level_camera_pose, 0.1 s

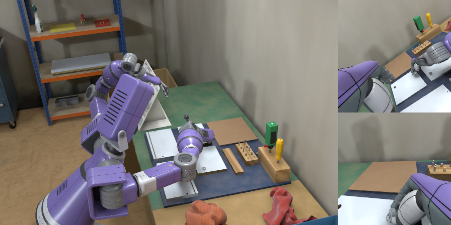R 112 1116 1687, -12 78 62, 99 5 12, 2, tips 16 35 124, 16 59 125, 7 45 63, -10 43 56. L -126 865 1702, 0 100 0, -98 0 -21, 96, tips 15 12 123, 21 -106 124, 4 -106 125, -13 -107 122. Base. Camera 1999, -3 49 87, 100 6 0
R528779672488578562599505512002t500500500i500500500m500500500r500500500 L469716675500600500402500479096t500500500i500500500m500500500r500500500 B500500500

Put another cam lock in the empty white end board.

R528779672489578562599505512000t501509497i502491497
